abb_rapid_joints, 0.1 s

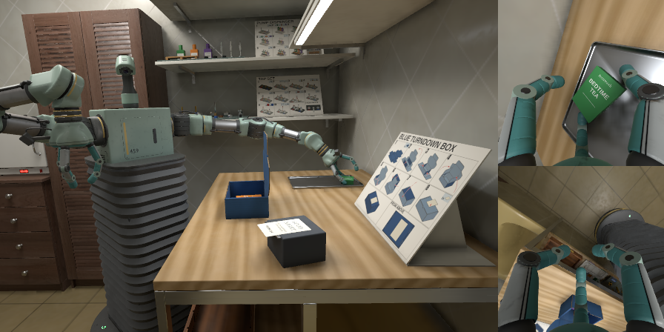R joints 115 63 -95 115 -116 125 49, 404 -328 1050, 0 0 -100, -77 64 0, 40, tips 0 -28 146, 24 14 147, -24 14 147. L joints 83 61 -106 36 -74 31 -132, 631 741 891, 69 29 -67, 9 -94 -32, 92, tips 0 71 148, 32 -18 147, -47 -24 146. Torso joints 327. Base. Camera 1234 -536 1218, -69 70 -20, 71 70 -4
T_ROB_R: MoveAbsJ [114.6,63.3,-95.0,115.4,-116.4,125.0,49.2], vmax, fine, tool0;
T_ROB_R: g_MoveTo 39.9;
T_ROB_R: Set_thumb [0.0,-27.5,146.3];
T_ROB_R: Set_index [24.4,14.1,146.7];
T_ROB_R: Set_middle [-24.3,14.1,146.7];
T_ROB_L: MoveAbsJ [82.8,61.1,-105.8,35.6,-74.3,30.6,-132.4], vmax, fine, tool0;
T_ROB_L: g_MoveTo 91.8;
T_ROB_L: Set_thumb [0.0,71.3,148.0];
T_ROB_L: Set_index [32.5,-18.4,146.8];
T_ROB_L: Set_middle [-47.3,-24.2,146.3];
Set_torso [326.7];
Set_base [0.0,0.0,0.0];

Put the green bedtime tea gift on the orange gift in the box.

T_ROB_R: g_MoveTo 40.1;
T_ROB_R: Set_thumb [0.0,-27.8,146.4];
T_ROB_R: Set_index [24.8,14.2,146.8];
T_ROB_R: Set_middle [-24.1,14.3,146.4];
T_ROB_L: MoveAbsJ [83.0,61.1,-105.7,35.6,-74.2,30.9,-132.5], vmax, fine, tool0;
T_ROB_L: g_MoveTo 94.8;
T_ROB_L: Set_thumb [0.0,71.1,148.0];
T_ROB_L: Set_index [32.6,-18.4,146.7];
T_ROB_L: Set_middle [-51.5,-24.1,146.5];
Set_base [0.0,-0.1,0.0];
